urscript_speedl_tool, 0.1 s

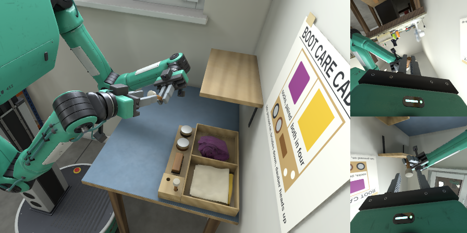R -59 360 485, 65 28 71, -76 20 62, 45. L -11 404 532, -26 10 -96, 82 -51 -27, 11. Base. Camera 731, 5 66 75, 100 -7 0

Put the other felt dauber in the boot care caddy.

speedl(in_tool([0.001, -0.004, 0.076, 0.00, 0.00, 0.00]), a=5) # right
rq_move(161) # right
speedl(in_tool([0.000, 0.000, 0.000, 0.00, 0.00, 0.00]), a=5) # left
rq_move(254) # left
set_base([0.000, 0.000, 0.00])
